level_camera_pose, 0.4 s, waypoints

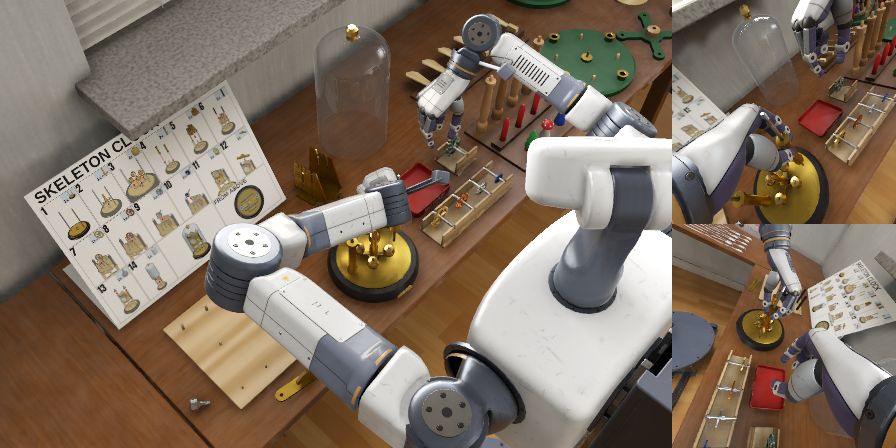R 191 1118 1021, 9 98 -15, -87 0 -50, 18, tips 15 24 124, 15 70 125, 7 43 74, -10 40 66, -21 39 59. L 93 1159 886, 25 96 16, 33 7 -94, 8, tips 15 -35 124, 24 -59 125, 6 -57 126, -10 -43 56, -22 -41 51. Base. Camera 1322, -2 81 59, 100 2 0
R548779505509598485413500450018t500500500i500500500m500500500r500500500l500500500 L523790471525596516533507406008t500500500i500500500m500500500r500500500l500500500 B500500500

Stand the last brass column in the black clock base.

Ri500499500 L523799471525596516533507406000t501484495i499508497m500510495
